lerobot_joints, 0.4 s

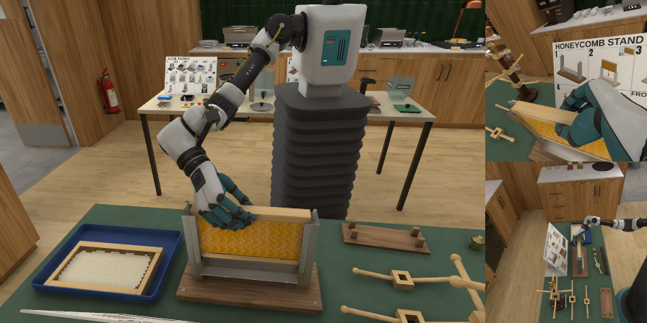R joints 27 40 83 77 -65 19, 581 -349 226, 12 76 -64, 99 -15 1, 19, tips 15 29 124, 21 63 125, 4 63 126, -12 60 122, -27 59 109. Torso joints 414. Base. Camera 1013 -395 599, -86 7 -50, 9 100 -2
{"j1.pos": 27.1, "j2.pos": 39.8, "j3.pos": 82.6, "j4.pos": 76.8, "j5.pos": -65.4, "j6.pos": 19.5, "grip.pos": 20, "thumb_x.pos": 15.4, "thumb_y.pos": 29.1, "thumb_z.pos": 124.3, "index_x.pos": 21.1, "index_y.pos": 63.2, "index_z.pos": 125.4, "middle_x.pos": 4.1, "middle_y.pos": 62.7, "middle_z.pos": 125.6, "ring_x.pos": -12.3, "ring_y.pos": 59.6, "ring_z.pos": 121.6, "little_x.pos": -27.3, "little_y.pos": 58.5, "little_z.pos": 108.9, "t1.pos": 414.4, "forward.pos": 0.0, "left.pos": 0.0, "turn_left.pos": 0.0}

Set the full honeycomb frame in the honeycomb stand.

{"j1.pos": 26.6, "j2.pos": 39.0, "j3.pos": 81.2, "j4.pos": 76.7, "j5.pos": -64.5, "j6.pos": 17.8, "grip.pos": 4, "thumb_x.pos": 15.9, "thumb_y.pos": 54.6, "thumb_z.pos": 114.7, "index_x.pos": 20.2, "index_y.pos": 48.8, "index_z.pos": 120.4, "middle_x.pos": 4.4, "middle_y.pos": 55.0, "middle_z.pos": 122.5, "ring_x.pos": -11.7, "ring_y.pos": 54.9, "ring_z.pos": 120.4, "little_x.pos": -27.0, "little_y.pos": 57.3, "little_z.pos": 108.5, "t1.pos": 414.5, "forward.pos": 0.0, "left.pos": -0.1, "turn_left.pos": 0.0}
